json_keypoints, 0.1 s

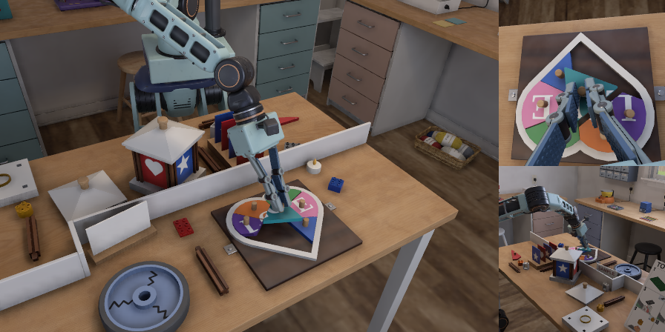R 698 95 82, 49 24 -84, 45 -89 1, 12. Base. Camera 1282 -181 674, -74 26 -62, 30 95 4
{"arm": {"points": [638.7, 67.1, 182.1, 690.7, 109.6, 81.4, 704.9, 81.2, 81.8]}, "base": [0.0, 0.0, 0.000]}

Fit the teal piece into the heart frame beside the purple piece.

{"arm": {"points": [637.8, 57.7, 163.8, 692.7, 94.6, 63.2, 701.8, 76.8, 63.7]}, "base": [-0.1, 0.1, 0.000]}
